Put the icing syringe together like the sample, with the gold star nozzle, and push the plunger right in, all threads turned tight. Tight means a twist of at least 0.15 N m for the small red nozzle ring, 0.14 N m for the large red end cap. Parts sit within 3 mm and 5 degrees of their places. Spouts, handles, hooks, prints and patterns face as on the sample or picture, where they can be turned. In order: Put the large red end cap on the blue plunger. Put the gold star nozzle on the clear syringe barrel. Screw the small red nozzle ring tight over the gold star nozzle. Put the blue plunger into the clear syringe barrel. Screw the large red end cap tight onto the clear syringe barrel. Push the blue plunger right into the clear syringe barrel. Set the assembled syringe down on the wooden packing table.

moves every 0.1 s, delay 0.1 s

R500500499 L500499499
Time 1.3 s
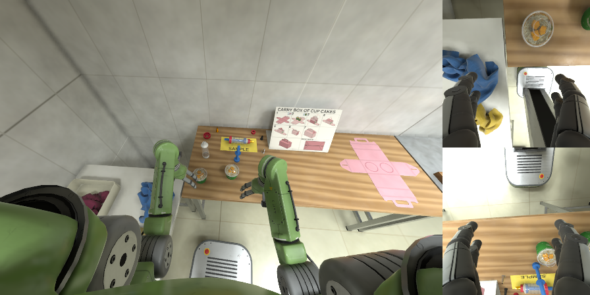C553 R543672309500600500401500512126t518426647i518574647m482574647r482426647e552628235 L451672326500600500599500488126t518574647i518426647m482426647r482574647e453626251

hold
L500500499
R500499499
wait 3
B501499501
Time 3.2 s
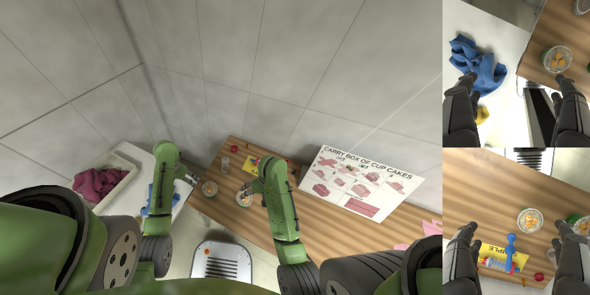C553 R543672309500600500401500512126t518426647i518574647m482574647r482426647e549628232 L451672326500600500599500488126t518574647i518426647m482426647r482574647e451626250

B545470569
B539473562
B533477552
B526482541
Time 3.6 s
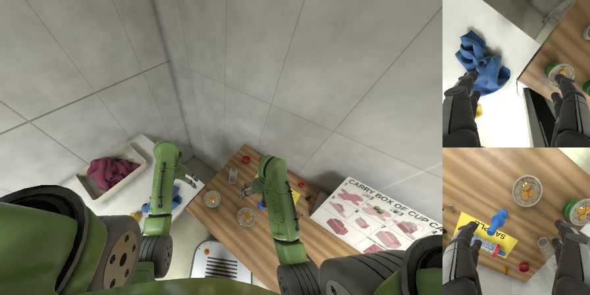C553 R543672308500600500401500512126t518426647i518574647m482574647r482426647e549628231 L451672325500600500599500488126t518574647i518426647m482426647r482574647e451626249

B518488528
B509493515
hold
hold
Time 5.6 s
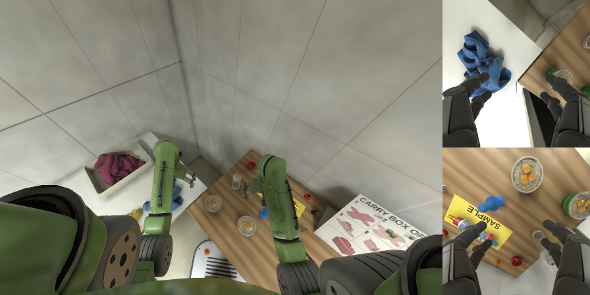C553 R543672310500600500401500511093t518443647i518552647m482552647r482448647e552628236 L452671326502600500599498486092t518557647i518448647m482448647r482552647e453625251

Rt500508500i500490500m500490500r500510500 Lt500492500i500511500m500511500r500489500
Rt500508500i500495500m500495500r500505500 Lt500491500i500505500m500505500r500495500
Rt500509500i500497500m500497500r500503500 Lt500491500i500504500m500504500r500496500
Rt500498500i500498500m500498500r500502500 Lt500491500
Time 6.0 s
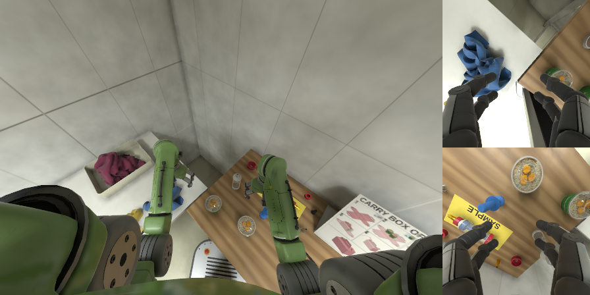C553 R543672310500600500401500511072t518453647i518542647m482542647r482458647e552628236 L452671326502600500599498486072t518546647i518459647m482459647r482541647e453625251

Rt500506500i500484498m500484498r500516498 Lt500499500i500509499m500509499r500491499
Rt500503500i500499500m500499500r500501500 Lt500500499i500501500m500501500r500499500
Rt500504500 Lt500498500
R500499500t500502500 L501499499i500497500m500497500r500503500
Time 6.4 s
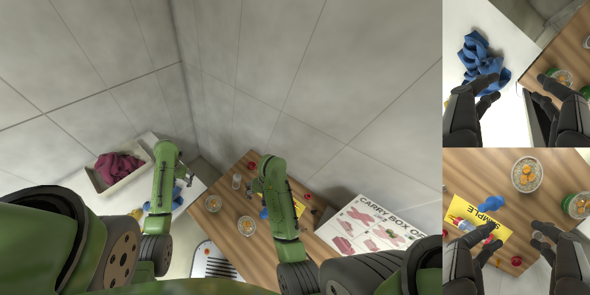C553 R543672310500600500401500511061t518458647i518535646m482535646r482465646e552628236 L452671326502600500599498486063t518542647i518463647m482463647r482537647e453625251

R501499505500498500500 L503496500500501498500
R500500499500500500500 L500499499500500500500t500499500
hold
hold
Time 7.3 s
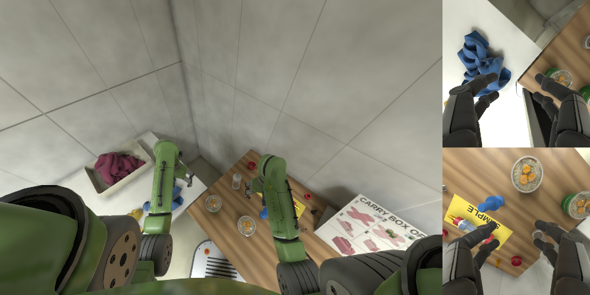C553 R543672310500600500401500511064t518460647i518540647m482540647r482460647e551628236 L452671327502600500599498486062t518539647i518461647m482461647r482539647e453625252

R503499520500492500500 L504497518
R503499529500489500500 L506496524
R504499537501486500500 L509492530501502497500
R506499541501484500500 L512488534502504493500
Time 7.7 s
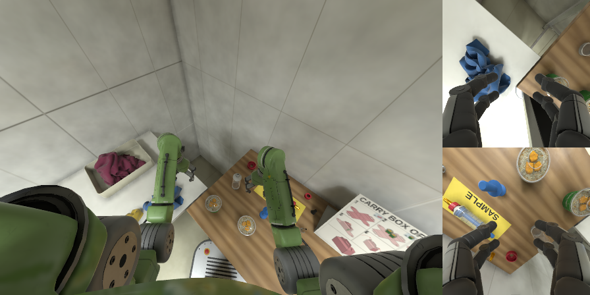C553 R545672320500600499400500497064t518460647i518540647m482540647r482460647e551627244 L454670335502600499599498486062t518539647i518461647m482461647r482539647e453624259

R506499543501484500500 L513482533504506488500
R506499544501483500500 L515478530505508485500
R506498544501483500500 L517474526506509483500
R506498544501483500500 L518471523506509483500e495491520
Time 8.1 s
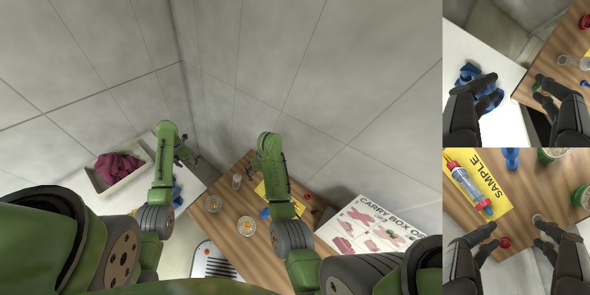C553 R547672338500600499404500474064t518460647i518540647m482540647r482460647e550625260 L461663348520598503595482476062t518539647i518461647m482461647r482539647e452620270

R506498543501483500500 L519470519507509483500e495492518
R506499544501482500500 L519468518507509483500
R506498544501483500500 L519468516507508484500
R506499542501484500500 L519470515507507485500
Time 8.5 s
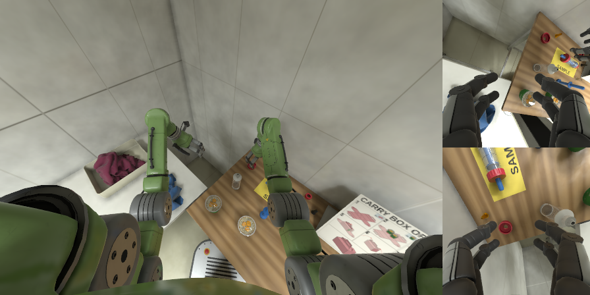C553 R549670357500600499413499451064t518460647i518540647m482540647r482460647e551619278 L469649357543590508584463461062t518539647i518461647m482461647r482539647e450615278

R505499537502485500500 L517474513506505488500
R504499530502488500500e502481529 L513478510505504492500
R503498521502491500500 L509483506503502495500
R502498513501494500500 L507489503
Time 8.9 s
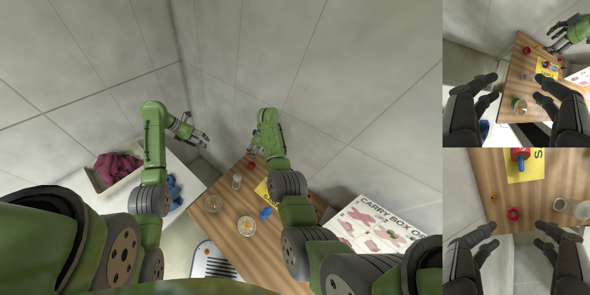C553 R551671371500600499424500435064t518460647i518540647m482540647r482460647e551611293 L476639362557582511575454452062t518539647i518461647m482461647r482539647e449612282

R501500505e500495508 L504494501e500502506
Re500498503
R500500499501500500500
hold
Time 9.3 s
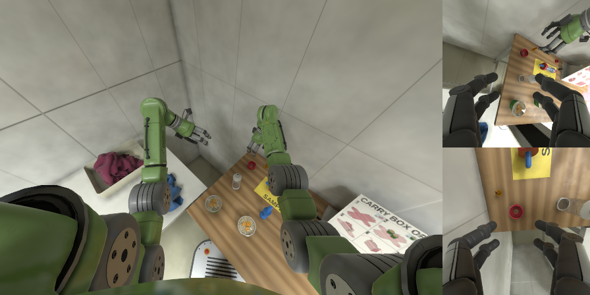C553 R552670374500600500427500432064t518460647i518540647m482540647r482460647e552608297 L477637364558581511574454452062t518539647i518461647m482461647r482539647e449611284

hold
hold
R501499498 L500499498
R501499497 L500499497
hold
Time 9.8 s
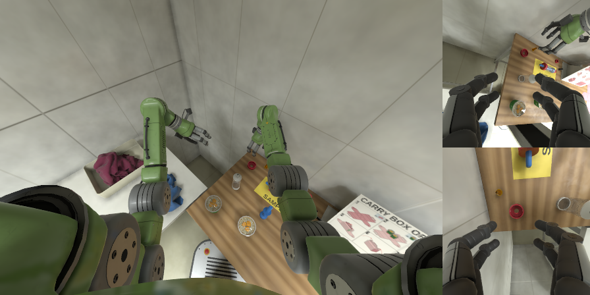C553 R552670374500600500427500432064t518460647i518540647m482540647r482460647e552608297 L477637363558581511574454452062t518539647i518461647m482461647r482539647e449611284

hold
hold
R500500499
R500503499 L501503499
R500510499e500511502 L501510499e500511502
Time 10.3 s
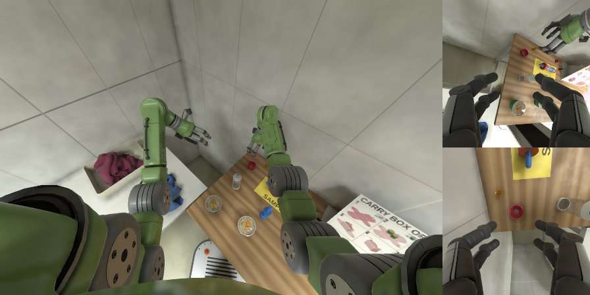C553 R552671374500600500427500432064t518460647i518540647m482540647r482460647e552608296 L477637363558581511575454452062t518539647i518461647m482461647r482539647e449612283

R500518499e500520502 L500518499e500520502
R500525498e500526502 L500525499e500526502
R500527499e500525502 L500528499e500527501
R500528499e500525502 L501528499e500527501
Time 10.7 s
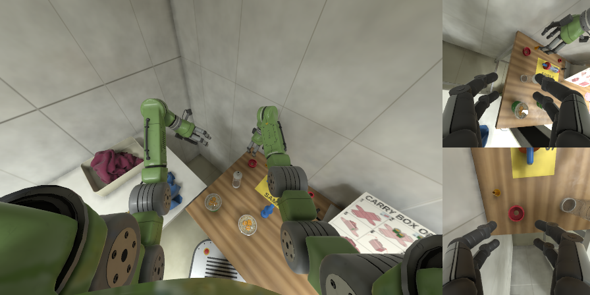C553 R552671374500600500427500432064t518460647i518540647m482540647r482460647e552608296 L477638363558581511575454452062t518539647i518461647m482461647r482539647e449611283

R501525499e500524502 L500525498e500525501
R501523498e500523502 L500522498e500523501
R501522498e500522501 L500522498e500522501
R500520499e500521502 L501520499e500521502
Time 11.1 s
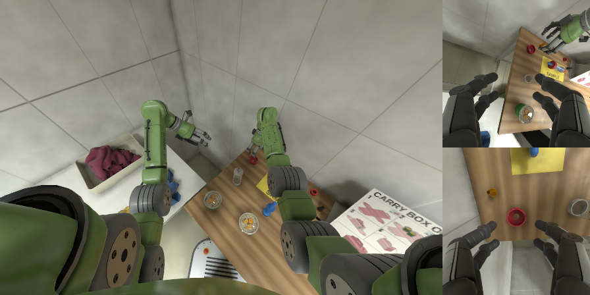C553 R552673374500600500427500432064t518460647i518540647m482540647r482460647e552608296 L477639363558581511574454452062t518539647i518461647m482461647r482539647e449612283

R500517499e500520502 L501517499e500520503
R500512499e500515502 L500511499e500516503
hold
L500500499
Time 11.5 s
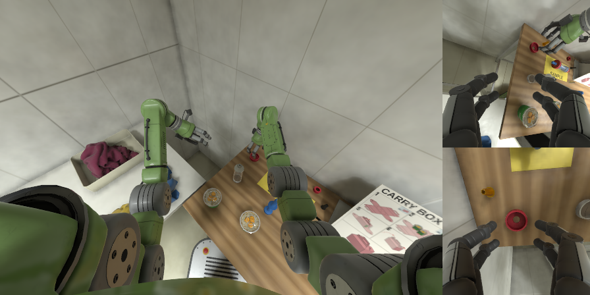C553 R552671374500600500427500432064t518460647i518540647m482540647r482460647e552609296 L477638363558581511574454452062t518539647i518461647m482461647r482539647e449612283

hold
hold
hold
R500506498
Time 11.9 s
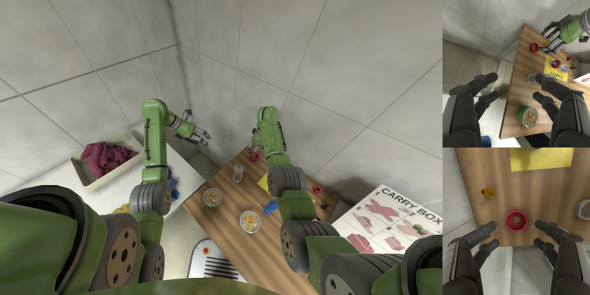C553 R552671374500600500427500432064t518460647i518540647m482540647r482460647e552609297 L477638363558581511574454452062t518539647i518461647m482461647r482539647e449612284

R501514498
R501524498
R501529498
R500528497
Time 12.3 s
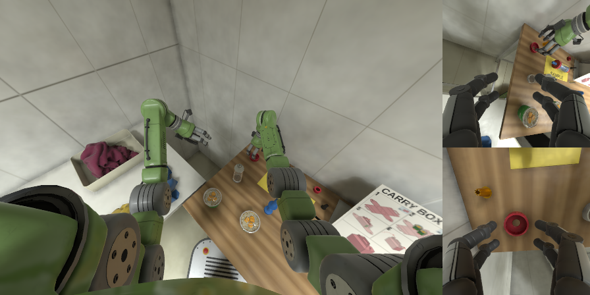C553 R552680374500600500427500432064t518460647i518540647m482540647r482460647e552612297 L477638363558581511574454452062t518539647i518461647m482461647r482539647e449612284

R500522498t500503500i500497500m500497500r500503500
R500515499t500508500i500492500m500492500r500508500
R500511499t500512500i500488500m500488500r500512500
Rt500508498i500489498m500489498r500511498
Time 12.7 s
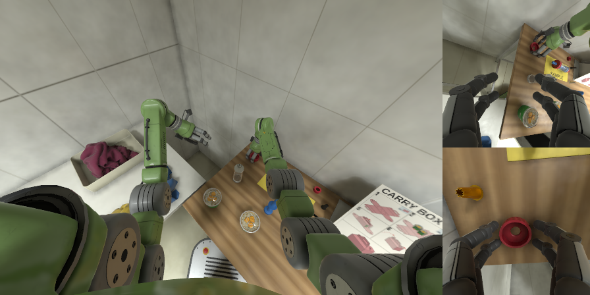C553 R552687374500600500427500432054t518465647i518535647m482535647r482465647e552614297 L477638363558581511575454452062t518539647i518461647m482461647r482539647e449612284

Rt500501500i500499500m500499500r500501500
Rt500507499i500490498m500490498r500510498
Rt500519495i500475492m500475492r500526492
Rt500528490i500461484m500461484r500539484
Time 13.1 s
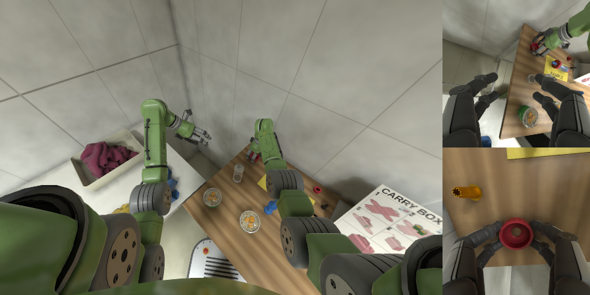C553 R552688374500600500427500432042t519471646i518529646m482529646r482470646e552615297 L477638363558581511574454452062t518539647i518461647m482461647r482539647e449612284

Ri500462484m500462484r500538484
Rt499524492i500466487m500466487r500534487
Rt499521493i500470489m500470489r500531489
Rt499519494i500473491m500473491r500528491
Rt499517495i500475492m500475492r500526492
Ri500476492m500476492r500525492
Rt499516495i500477493m500477493r500524492
hold
Rm500478493r500523493
R501493499 L504499497500501498500
R501484499 L510498493501504494500
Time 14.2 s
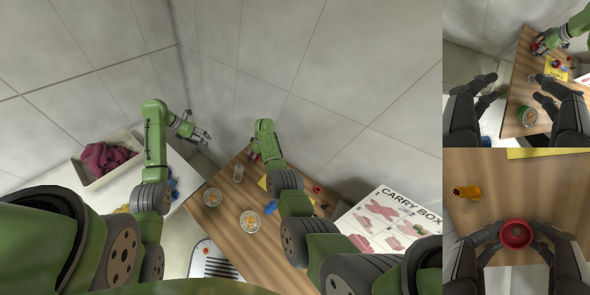C553 R552688374500600500427500432041t519472646i518529646m482528646r482471646e552615297 L477638363558581511574454452062t518539647i518461647m482461647r482539647e449612284

R501469499 L521497488501507487500
R500453498 L531495483501510481500
R501440499 L539495479502512475500
R502433499 L545494476503513471500
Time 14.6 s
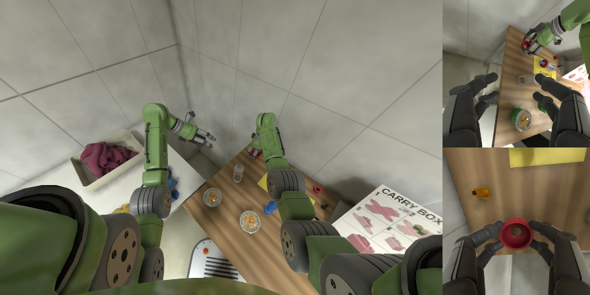C553 R552677374500600501427501432041t519472646i518529646m482529646r482471646e552612296 L486637359571570506561443445062t518539647i518461647m482461647r482539647e450614281

R505438501505495495500 L548495475503513470500
R510449502516486486500 L550495475503512469500
R515459502527479478500 L548495476504511469500
R518462502534477473500 L544495477504509471500
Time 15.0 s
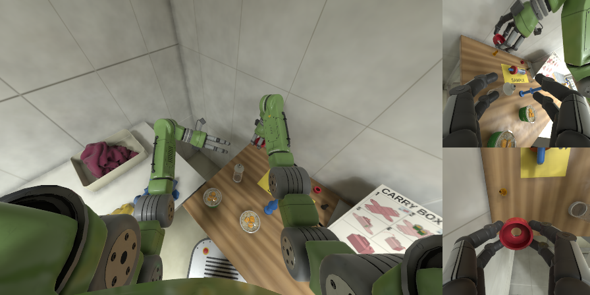C553 R554652375508599511434514426041t519472646i518529646m482528646r482471646e551606292 L506633349593536493523428435062t518539647i518461647m482461647r482539646e452620276

R518461503537477471500 L536496480503507476500
R517459504538479470500 L526497486502504483500
R514457505538480470500e503535442 L515498493502502490500
R511455504538480469500 L506500497
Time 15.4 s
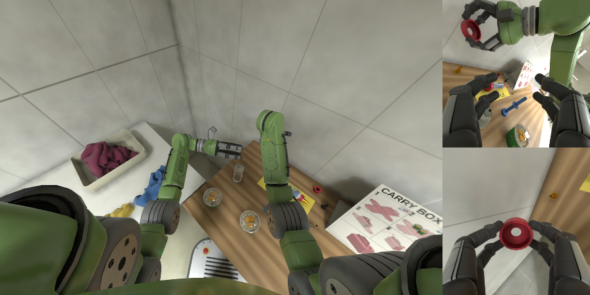C553 R562635379531572563474570433041t519472646i518529646m482528646r482471646e549622269 L521631342599503484491429431062t518539647i518461647m482461647r482539646e455626275

R506453502537481468500
R501454499535483467500 L500499499
R496458495533484467500
R491463492531484467500
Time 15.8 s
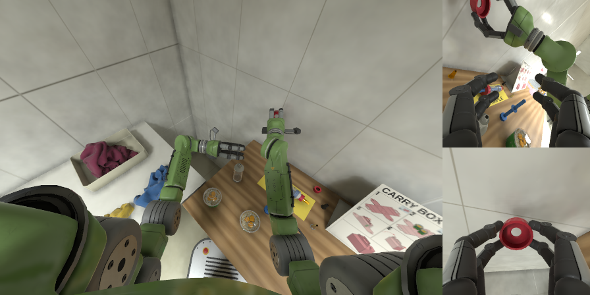C553 R565614381530517594525594476041t519472646i518529646m482529646r482471646e551632250 L523630341599500483488430430062t518539647i518461647m482461647r482539646e455626275

R488470489528484468500
R487476486526486470500
R486480482525487470500e502482493
R480489478523485468500
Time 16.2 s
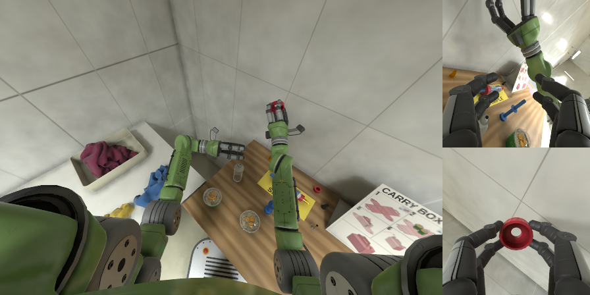C553 R560600377506470595565574519041t519472646i518529646m482529646r482471646e552632241 L523630341599500483488430430062t518539647i518461647m482461647r482539646e455626275

R476498475522483466500
R476507472522482465500
R476515470521482465500
R477524468520482464500i501478493m501478493r501523492
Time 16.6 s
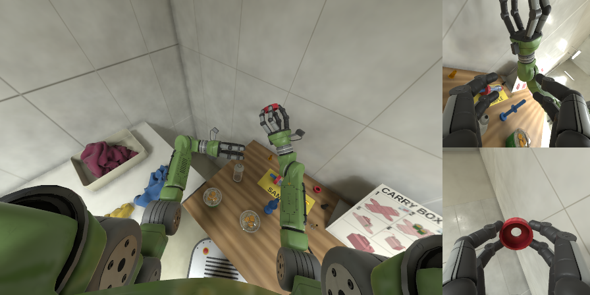C553 R550597367466449579581527552041t519472646i518529646m482529646r482471646e553632243 L523630342599500483488430430062t518539647i518461647m482461647r482539646e455626275

R478531466519481463500i501478493m501478493r501523492
R480539465519479462500i501477493m501478493r501523492
R483544466519478461500i501477493m501477493r501524493
R488547469518478462500
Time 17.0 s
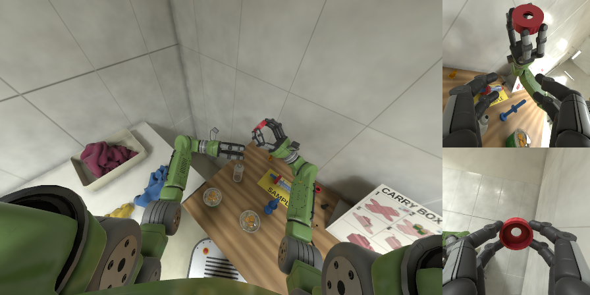C553 R540610353424459551564471571041t519472646i518529646m482529646r482471646e557634250 L523630341599500483488430430062t518539647i518461647m482461647r482539646e455626275

R491544473516480465500i501477493m501477493r501524493
R494533479512484473500i501477493m501477493r501524493
R497521486508489481500i501477493m501477493r501524493
R498510493504494490500i501477493m501477493r501524493
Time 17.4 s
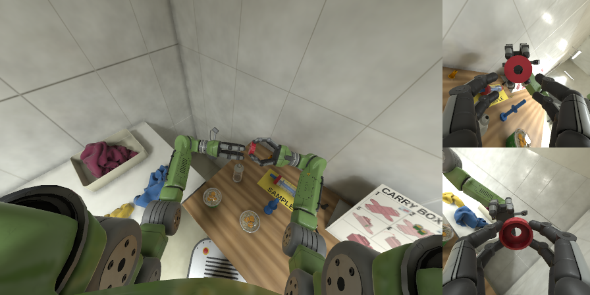C553 R535629341402495520518432571041t519472646i518529646m482529646r482471646e563633259 L523630341599500483488429430062t518539647i518461647m482461647r482539646e455626274

R499503497i501477493m501477493r501524493
Ri501477493m501477493r501524493
Ri501477493m501477493r501524493
Ri501477493m501477493r501524493
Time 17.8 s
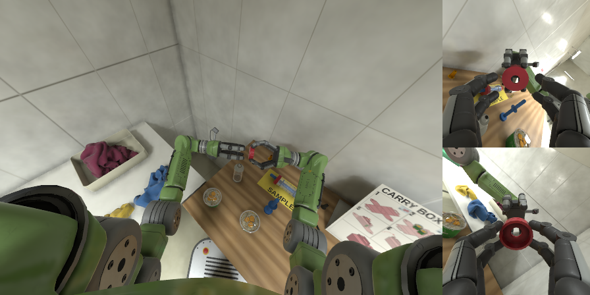C553 R535631340401500517512430570041t519472646i518529646m482529646r482471646e563633260 L523630341599500483488430430062t518539647i518461647m482461647r482539646e455626275

Ri501477493m501477493r501524493
Ri501477493m501477493r501524493 L501500499
Ri502477493m502477493r502524492 L506500498500501500500
Ri502477493m502477493r502524492 L512500498
Ri502477493m502477493r502524493 L517499498
Ri502477493m502477493r502524493 L517499497t500496500i500504500m500504500r500496500
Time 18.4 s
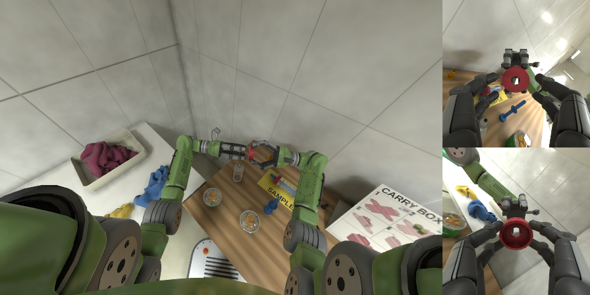C553 R535631340401500517512430570041t519472646i518529646m482529646r482471646e563633260 L525631341598500483488429430062t518539647i518461647m482461647r482539646e456626275

Ri502477493m502477493r502524493 L513499496500500499500t500490500i500509500m500509500r500491500
Ri502477493m502477493r502524493 L508500497t500498500i500503500m500503500r500497500
Ri502477493m502477493r502524493 L504499498t500490498i500516497m500516497r500484497
Ri502477493m502477493r502524493 L501499499t500496500i500503500m500503500r500497500
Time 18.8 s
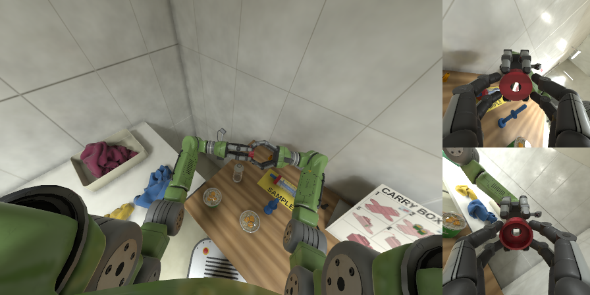C553 R535631340401500517512430570041t519472646i518529646m482529646r482471646e563633260 L531631340598499482487429430050t518533647i518466647m482466647r482534647e457626275

Ri502477493m502477493r502524492 Lt500496500i500499500m500500501r500500501
Ri502477493m502477493r502524492 Lt500491498i500515497m500515497r500485497
Ri502477493m502477493r502524493 Lt500480493i500532489m500531489r500469489
Ri502477493m502477493r502524493 Lt500473490i500540483m500539483r500461483
Rt499510497i501485496m501485496r501516496 Lt500477492i500534487m500534487r500467487
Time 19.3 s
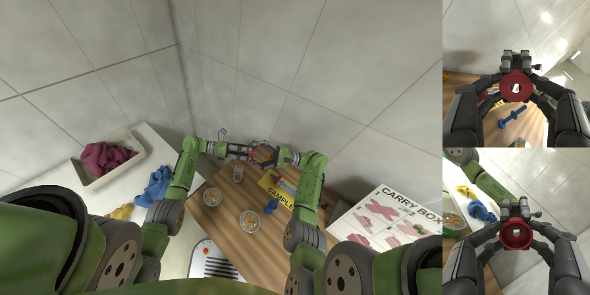C553 R535631340401500517512430570041t519472646i518529646m482528646r482471646e563633260 L531631340598499482487429430041t519528646i518471646m482471646r482528646e457626275

Rt500502499i500496499m500496499r500504499 Lt500480493i500531489m500530489r500470489
R500500499500500500500t500499500i500501500m500501500r500499500 Lt499482494i500528490m500528490r500473490
Rt500499500i500501500m500501500r500499500 Lt499483494i500526491m500526491r500474491
R503499498t500498500i500501500m500502500r500499500 L497499499t499484495i500526492r500475492
R512499497t500498500i500502500m500502500r500498500 L489499501500500501500i500525492m500525492
R524501494500500498500t499507499i500490498m500490498r500510498 L483498501501500502500i500526492
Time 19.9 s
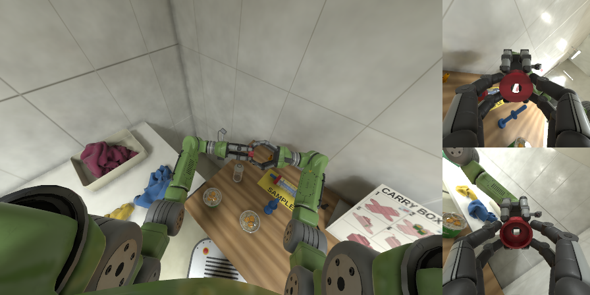C553 R536631340401500517512430570047t519469646i518532646m482531646r482468646e563633260 L531631340598499482487429430041t519528646i518471646m482472646r482528646e457626275

R538507490499499493500t499519495i500474492m500474492r500526492 L485494498502500503500
R544511488499499488500t500528490i500462484m500462484r500538484e518487507 L491491494503500505500e498499498
R534510490499500488500t500497502i500504503m500504503r500496503 L499492493503500506500
R521506493500500490500t500491505i500514507m500514507r500486507 L505494494503501506500
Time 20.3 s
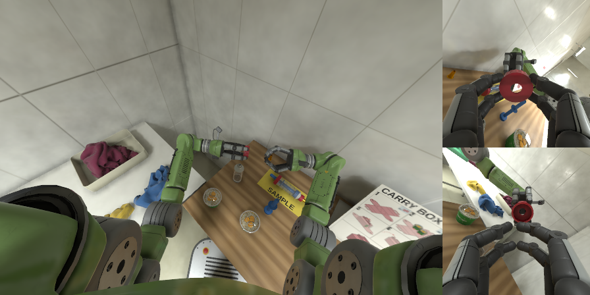C553 R551635336402511517504430571000t519490640i518504637m482506638r482494638e568630261 L525629340598506483491431428041t519528646i518471646m482472646r482528646e456626274

R513505496500499491500r500486507 L507495494503501506500
R513505498500500491500m500505502 L507494494504501506500
R512505496499500491500i500501501 L506495494503500506500
R512505494499499491500 L506494495503500506500
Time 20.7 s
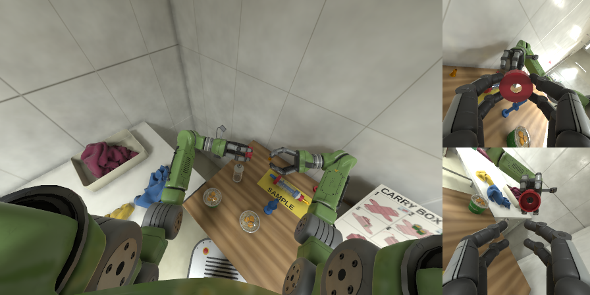C553 R558638335404523517496430571028t518478646i518521646m482521646r482479646e571627262 L528628337597515482497434425041t519528646i518471646m482472646r482528646e456625272

R511504493500499491500 L507495494503501506500
R513505493500499490500 L508494493504501506500
R526511491499499482500 L518491487508502515500
R543517486498499472500 L532487478514504527500
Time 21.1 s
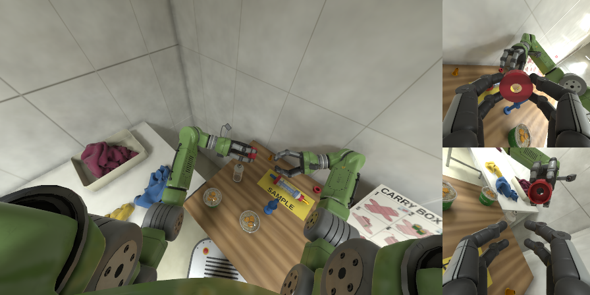C553 R564641332408536515485432572027t518478646i518521647m482522646r482478647e573614263 L532626335595526483502438422041t519528646i518471646m482472646r482528646e458624272

R552522483497498466500 L539489470517506534500
R555523482497497464500 L538495464518507535500
R554524482497497463500 L532504461516508535500
R553524483496497463500e496514496 L527511460515509536500e519487499
